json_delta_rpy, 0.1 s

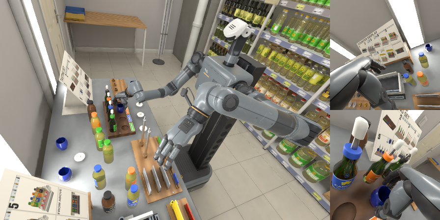R 616 -228 74, 0 0 -100, 63 -78 0, 60, tips 17 8 124, 27 85 125, 6 85 124, -13 40 67. L 558 377 378, 0 0 -100, -91 -42 0, 96, tips 17 13 122, 29 -106 123, 6 -107 125, -18 -107 121. Base. Camera 769 637 815, -39 -66 -64, -91 37 17

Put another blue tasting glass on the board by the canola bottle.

{"right": {"position": {"x": -0.3, "y": 0.9, "z": 14.7}}}
